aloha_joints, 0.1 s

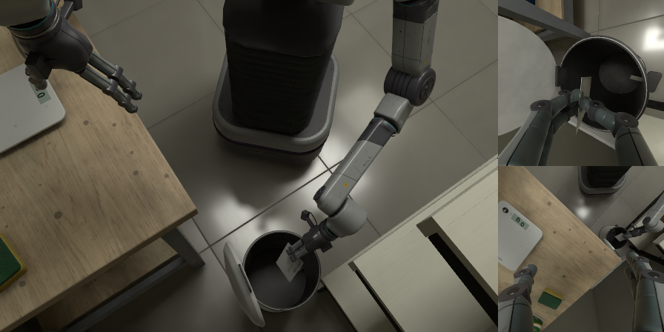R joints 159 39 -121 74 -55 104 119, 611 -240 1118, 0 0 -100, 0 100 0, 126, tips 0 -75 146, 12 74 147, -12 74 147. L joints 34 21 -34 79 43 -48 -31, 676 162 442, 39 -45 -80, -53 61 -59, 0, tips 0 6 143, 12 -4 146, -12 -4 146. Torso joints 105. Camera 879 70 1654, -35 -7 -94, -20 98 0
[0.589, 0.359, -0.586, 1.380, 0.754, -0.845, -0.537, 0.00, 0.000, 0.006, 0.143, 0.012, -0.004, 0.146, -0.012, -0.004, 0.146, 2.773, 0.672, -2.109, 1.293, -0.966, 1.809, 2.081, 1.00, 0.000, -0.075, 0.146, 0.012, 0.074, 0.147, -0.012, 0.074, 0.147, 0.105]

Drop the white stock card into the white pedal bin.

[0.590, 0.360, -0.585, 1.382, 0.752, -0.847, -0.534, 0.00, 0.000, -0.004, 0.138, 0.012, 0.009, 0.138, -0.012, 0.009, 0.139, 2.773, 0.672, -2.109, 1.293, -0.966, 1.809, 2.081, 1.00, 0.000, -0.075, 0.146, 0.012, 0.074, 0.147, -0.012, 0.074, 0.147, 0.105]
